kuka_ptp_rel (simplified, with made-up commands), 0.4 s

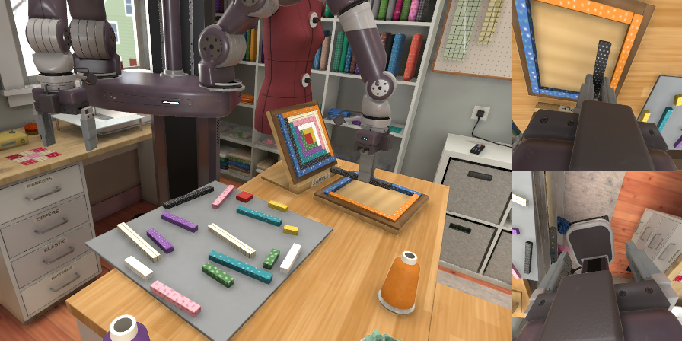R joints -18 11 31 116 0 23 18, 332 -104 861, 0 0 -100, 0 -100 0, 94. L joints 73 39 25 86 2 28 -18, 178 594 792, 4 3 -100, 84 -54 1, 15. Torso joints 640. Base. Camera 967 407 1130, -90 -11 -41, -15 99 5

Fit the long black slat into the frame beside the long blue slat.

R: PTP_REL {A1 0.10, A2 0.05, A3 0.00, A4 -0.04, A5 0.07, A6 0.00, A7 -0.17}
L: PTP_REL {A1 8.29, A2 10.06, A3 -4.19, A4 -11.85, A5 1.75, A6 5.35, A7 -10.78}
L: GRIP(0.0)
